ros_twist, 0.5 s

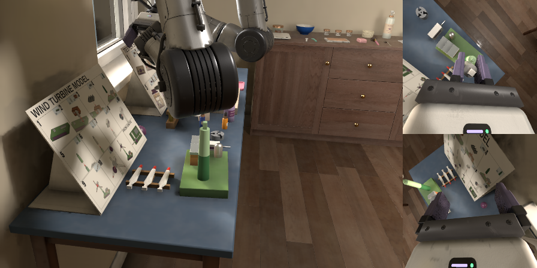R 281 -133 333, 13 75 -65, 99 -17 0, 94. L 4 56 272, -42 -49 -76, -76 65 0, 22. Base. Camera -332 881 581, 33 -84 -43, -92 -38 3

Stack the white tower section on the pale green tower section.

right_twist: {linear: {x: 0.000, y: 0.000, z: 0.000}, angular: {x: 0.00, y: 0.00, z: 0.00}}
right_gripper: {position: 0.094}
left_twist: {linear: {x: -0.039, y: -0.005, z: -0.012}, angular: {x: 0.00, y: 0.00, z: -0.02}}
left_gripper: {position: 0.012}
cmd_vel: {linear: {x: 0.000, y: 0.000}, angular: {z: 0.000}}
